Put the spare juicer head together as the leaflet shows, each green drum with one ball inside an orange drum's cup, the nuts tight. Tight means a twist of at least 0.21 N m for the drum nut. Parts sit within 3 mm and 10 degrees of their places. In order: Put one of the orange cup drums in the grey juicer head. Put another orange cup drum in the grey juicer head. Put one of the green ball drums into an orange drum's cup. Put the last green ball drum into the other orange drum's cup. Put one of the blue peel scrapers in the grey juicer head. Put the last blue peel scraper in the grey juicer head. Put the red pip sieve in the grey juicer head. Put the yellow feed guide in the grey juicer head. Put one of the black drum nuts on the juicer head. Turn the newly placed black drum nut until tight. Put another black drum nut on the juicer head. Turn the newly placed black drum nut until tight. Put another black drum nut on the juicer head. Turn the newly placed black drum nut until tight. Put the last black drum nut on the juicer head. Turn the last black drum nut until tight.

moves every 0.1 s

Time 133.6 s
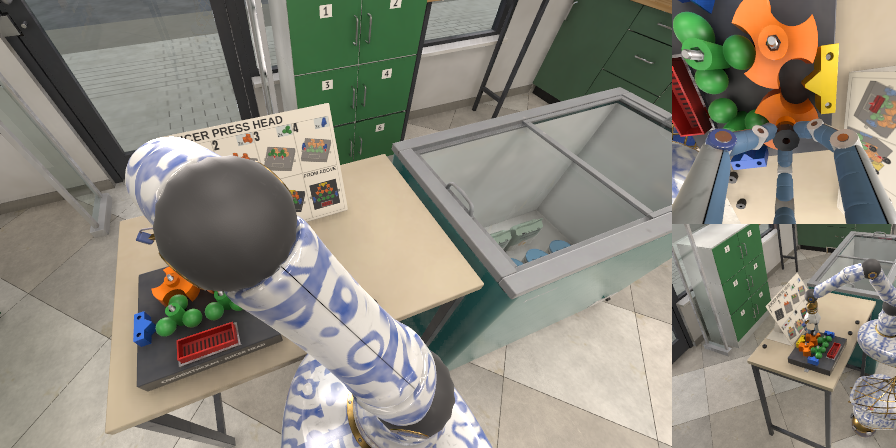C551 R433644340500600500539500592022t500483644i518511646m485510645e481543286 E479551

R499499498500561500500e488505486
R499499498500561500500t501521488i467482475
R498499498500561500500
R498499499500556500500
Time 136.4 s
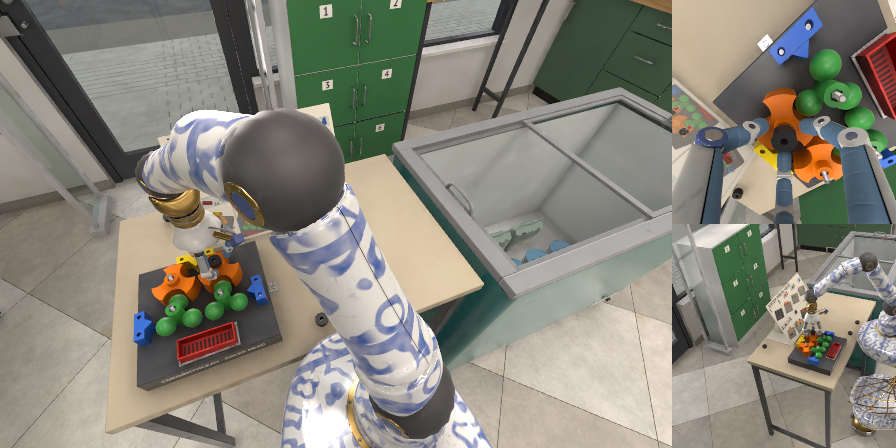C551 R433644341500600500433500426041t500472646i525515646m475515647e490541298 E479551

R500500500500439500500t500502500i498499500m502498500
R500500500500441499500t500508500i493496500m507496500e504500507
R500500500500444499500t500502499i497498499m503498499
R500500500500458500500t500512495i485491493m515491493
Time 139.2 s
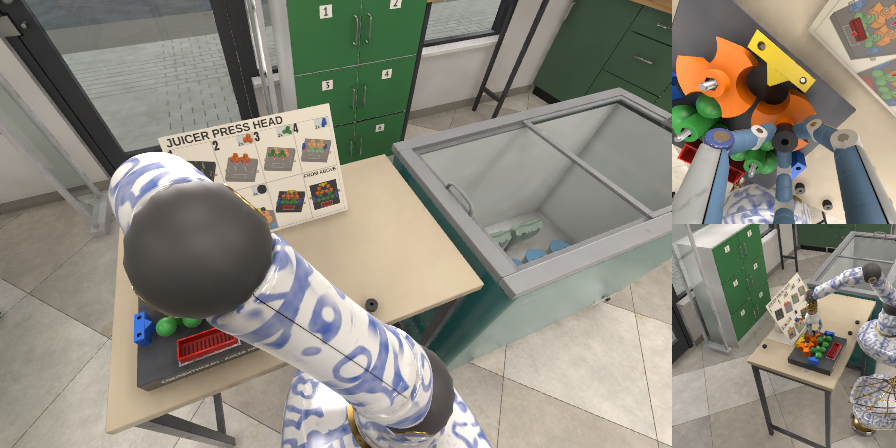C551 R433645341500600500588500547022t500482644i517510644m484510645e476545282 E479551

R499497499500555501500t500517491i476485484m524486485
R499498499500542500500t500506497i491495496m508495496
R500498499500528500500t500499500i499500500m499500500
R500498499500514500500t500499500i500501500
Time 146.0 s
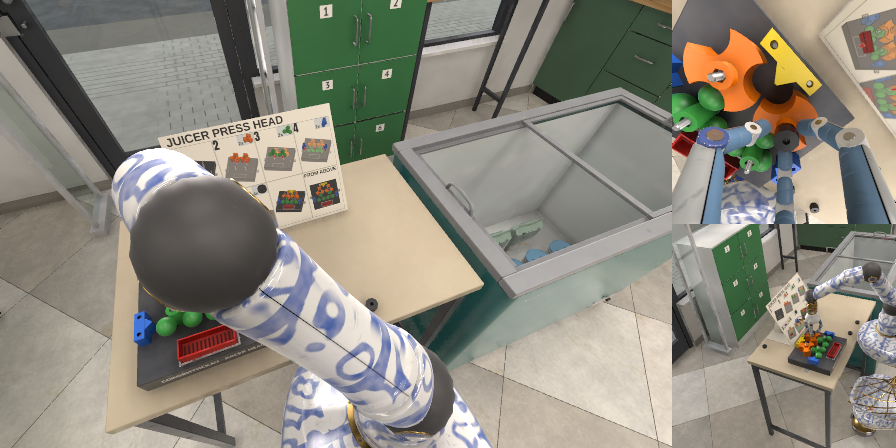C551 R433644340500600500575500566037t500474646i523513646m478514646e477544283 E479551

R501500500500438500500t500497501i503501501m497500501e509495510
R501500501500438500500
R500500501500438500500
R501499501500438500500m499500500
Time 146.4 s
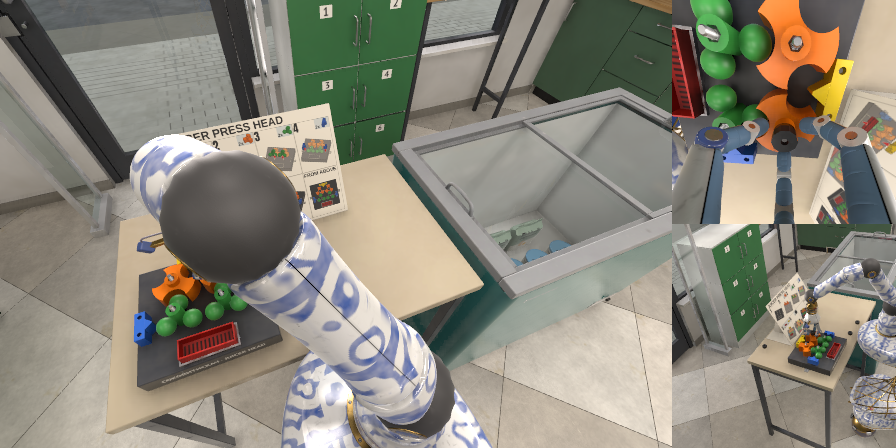C551 R433645340500600500495500600041t500472646i525514647m476514647e481543287 E479551

R500499500500438499500
R500500500500438499500
R500500500500439500500
R501500500499439500500
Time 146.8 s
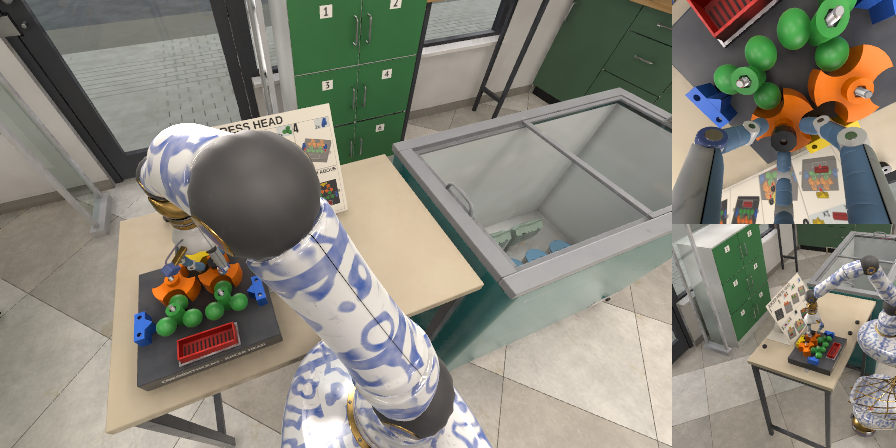C551 R433645340500600500426500567042t500471646i525514647m475514647e485541292 E479551

R501500500499438500500e505500507
R500500501500438500500
R500500500500439500500
R500499500500439499500
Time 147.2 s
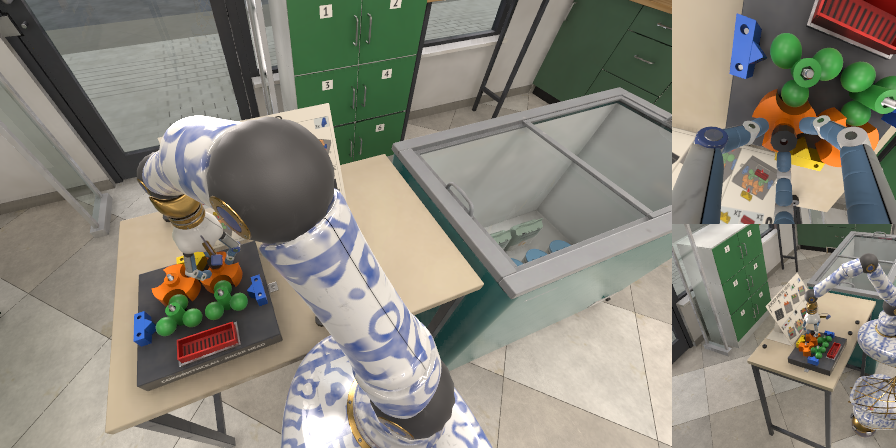C551 R433644340500600500404499474042t500471646i525514647m475514647e487541295 E479551

R500500500500438499500
R500500500500438500500
R501500500500438500500
R501500500500439500500t500505500i495498500m505497500
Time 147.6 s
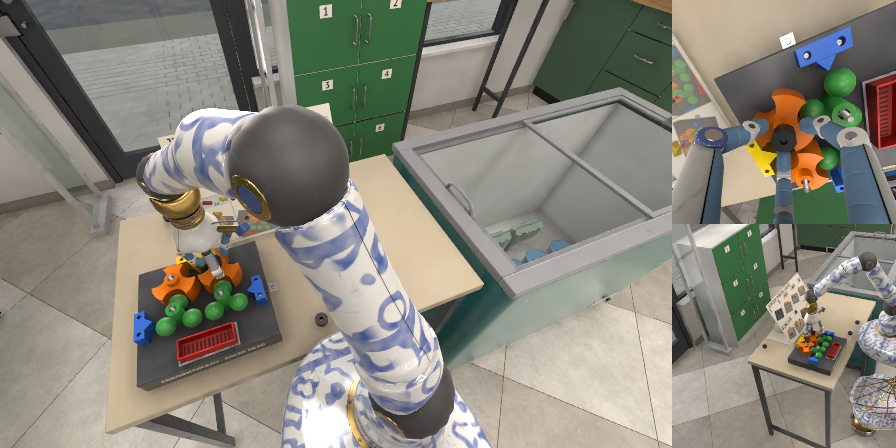C551 R433644340500600500460500408042t500472646i525514647m475514647e490541299 E479551

R500500500500441499500t500510500i491495500m509495500
R500500500500450499500t500507497i490495496m510495496
R500500501499465500500t500501500i498499500m501499500
R500500500499480500500t500501500i499500500m501500500
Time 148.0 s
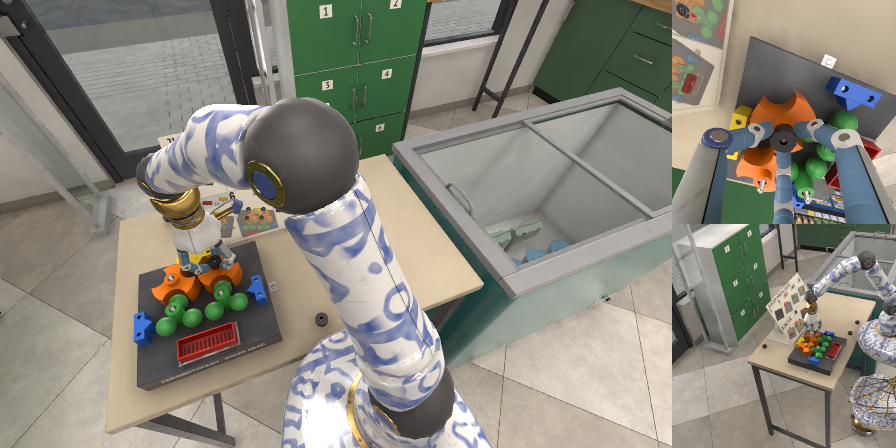C551 R433644340500600500522500403028t500478646i518511646m481511646e493541302 E479551

R500499500500491500500t500513496i486491494m515492494
Rt500523489i473484483m528484483
Rt500526486i470482478m531482478
Rt500524487i472484480m529484480
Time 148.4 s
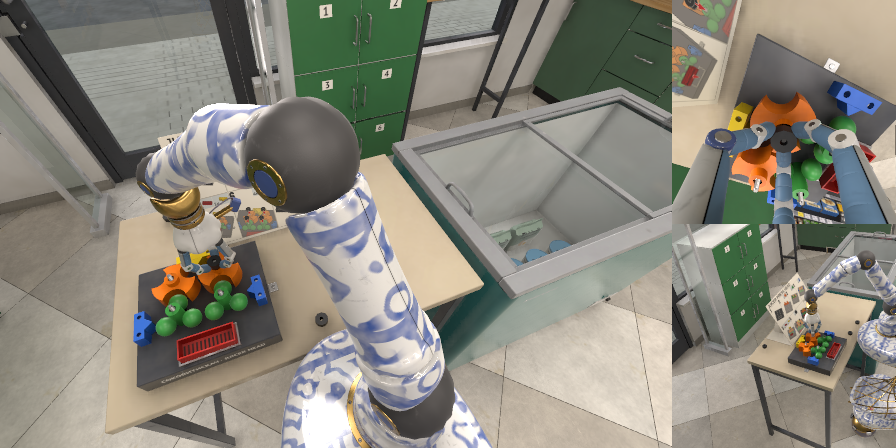C551 R433645340500600500527500404022t500481646i516509645m483510646e493541303 E479551

Rt500522487i473485481m528484480
Rt500521488i474487482m527484481
Rt500518491i477489486m523486485
R500498499t500515493i480491489m519488488
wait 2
R500498499500513500500t500520489i475488484m525485483
R500498499500527500500t500526485i469484477m531481476e495499493
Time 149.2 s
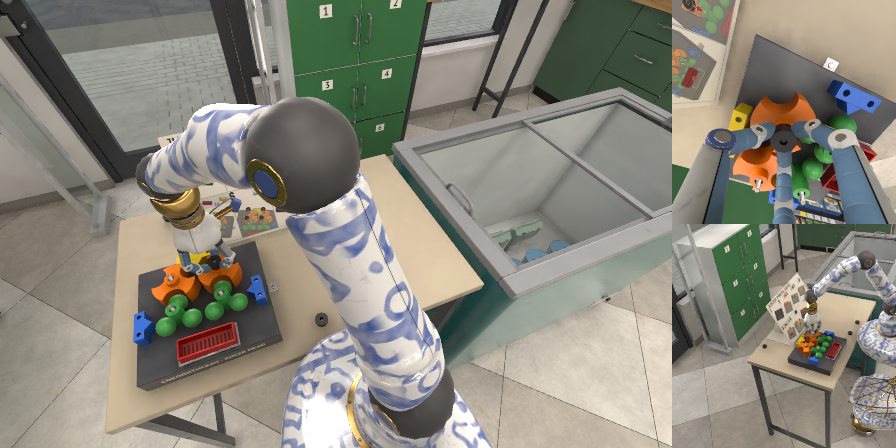C551 R433644340500600500520500402023t500480646i517508646m483510646e493541302 E479551

R500498499500542500500t500528483i466484474m533480473
R500498499501553501500
R500498499501559501500
R500498499500559500500
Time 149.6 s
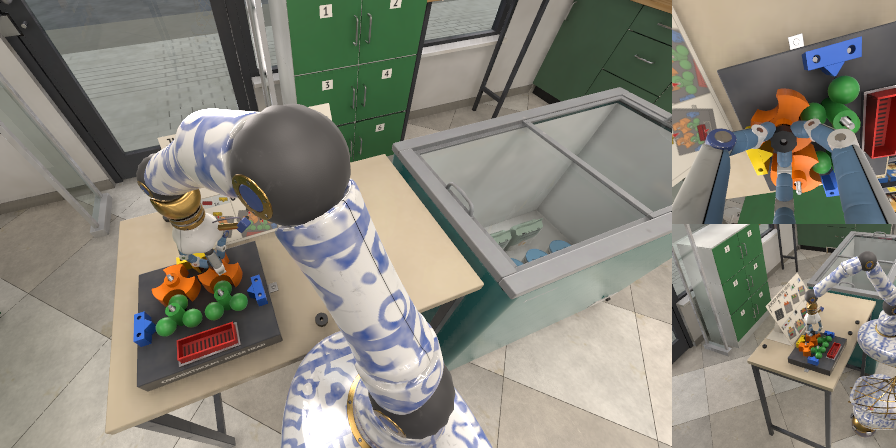C551 R433645340499600500452500412022t500481645i516508645m484510646e490541299 E479551

R500498500500559500500
R500498500500560500500
R500498499500559501500m532478474
R500498499500559501500e492500489
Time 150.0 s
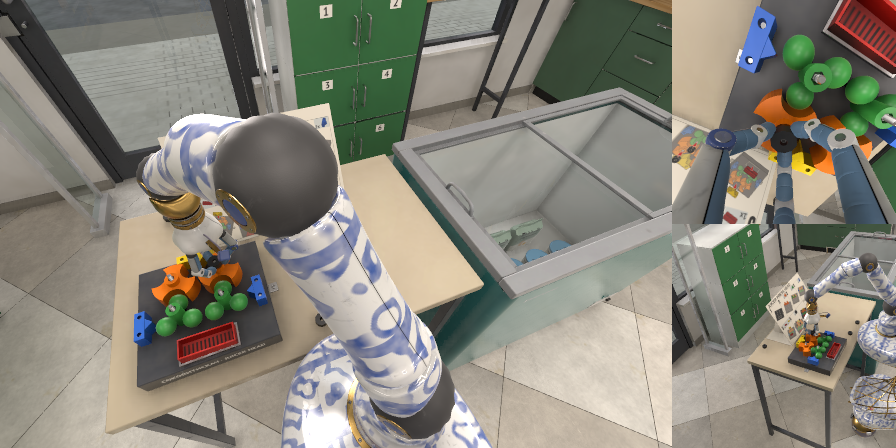C551 R433645340500600500402500479022t500481645i516508645m484510646e488541296 E479551

R500498499500559500500
R499498499500559500500
R500498500500559500500i466485475m533479473
R500498500500560500500
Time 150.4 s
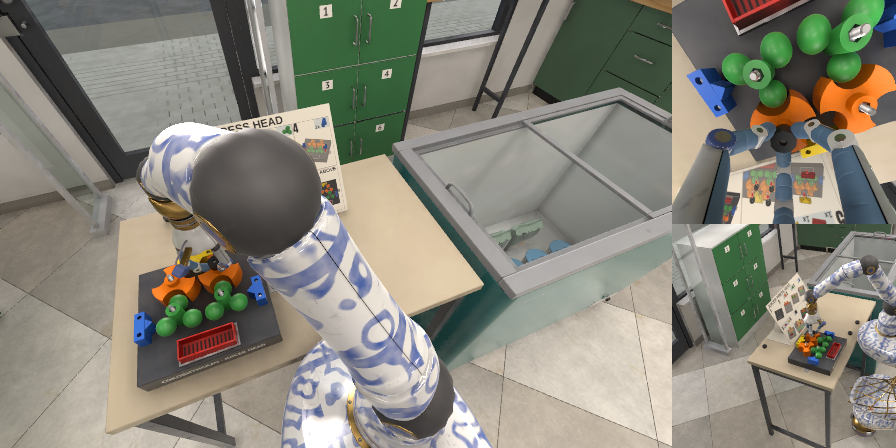C551 R433645340500600500420500559022t500481645i516508645m483510646e485542292 E479551

R500498500500560500500
R500497499500559500500
R500497499500559500500e492503487
R500497499500560500500
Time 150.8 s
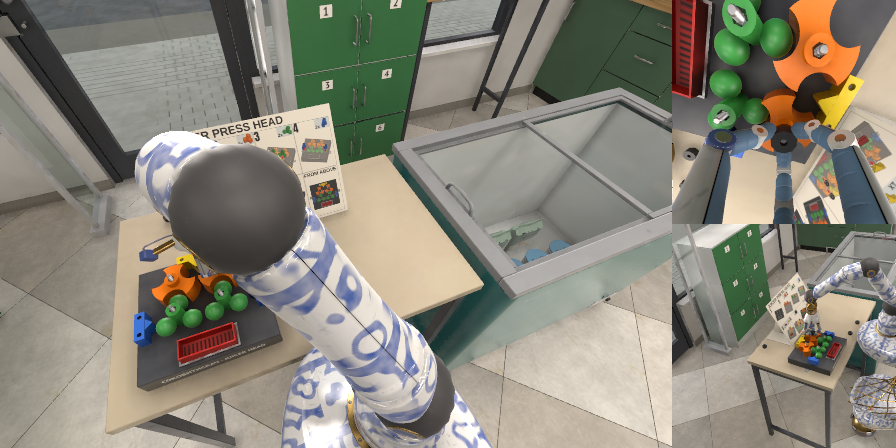C551 R433645340500600500482500598022t500482645i515509645m483510646e481543288 E479551

R501497499501560500500
R501497499501559500500
R500497498500554500500
R500497498500550500500t500526484i465486474m532477472
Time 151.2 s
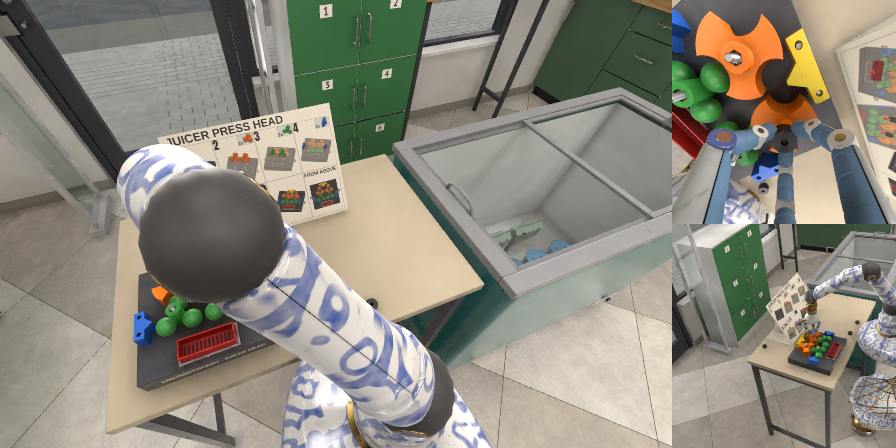C551 R433645340500600500569500573021t500483645i517507646m485512646e478544284 E479551

R500497498500544500500
R501497498500539500500t500524485i463489473m530472472e492503490
R501497498500534500500
R500497498500531500500i461492473m528469471
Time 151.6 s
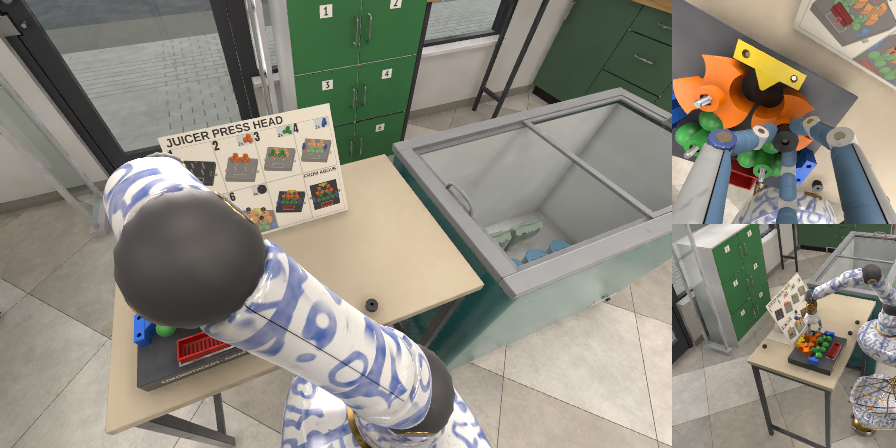C551 R433645340500600500596500529021t500483644i519505646m487515645e475546280 E479551

R500497498500527500500
R500497498500523500500i460494473m527468471
R500497497500519500500
R500497497500514500500t501524486i460495473m526468472
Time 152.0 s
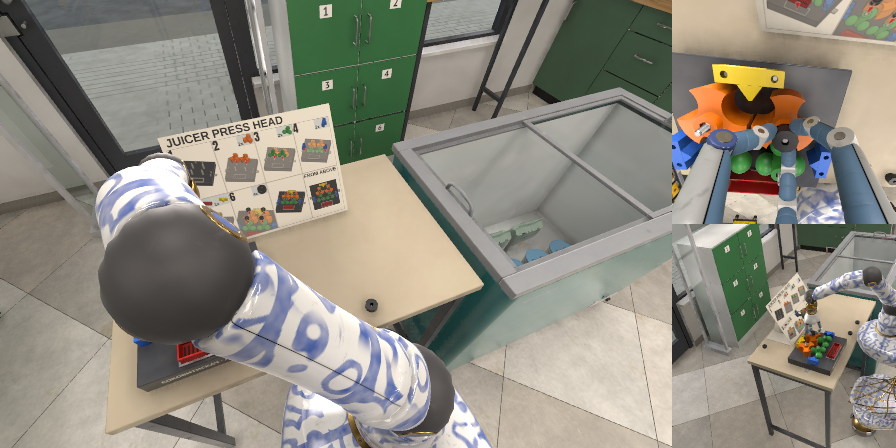C551 R433645341500600500600500493021t500483644i518505646m487514645e473547278 E479551

R500497497500508500500
Rt501523486i459496473m526467471
R500497497499501500500
hold
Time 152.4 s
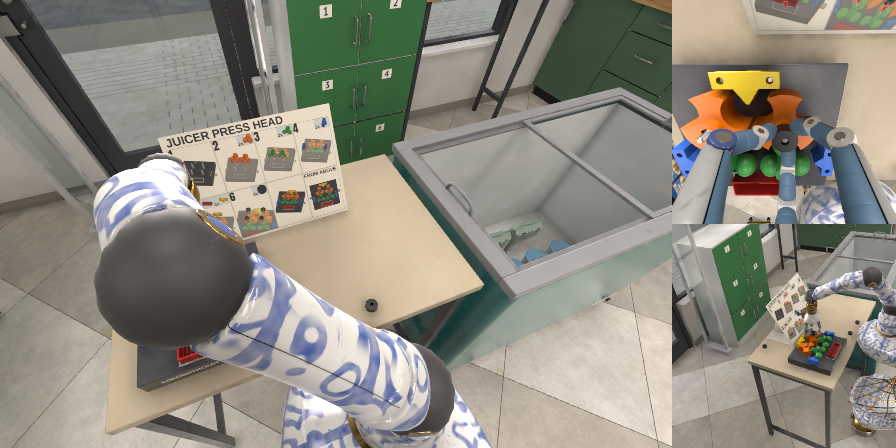C551 R433645341500600500599500483021t500483645i518505646m486514645e472547277 E479551

R500497497t501524486i459497473m525466472
R500497497500502500500
R500497497500510500500t501524486i458498473m525466471
R500497497500519500500t501524486m525466471
